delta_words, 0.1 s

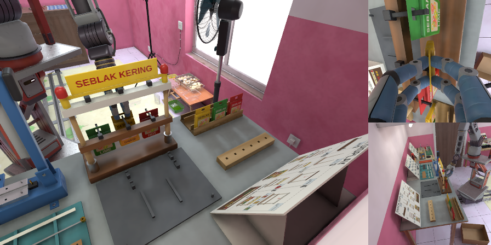R -207 411 538, 22 90 -37, -45 43 78, 0, tips 18 -6 146, 18 7 146, -18 8 146, -18 -5 147. Base. Camera 572, 1 64 77, 100 -1 0

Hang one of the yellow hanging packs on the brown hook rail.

R right 4 up 1 near 8 tipnear 2 tipright 1t500508496i500489495m500487494r500514493
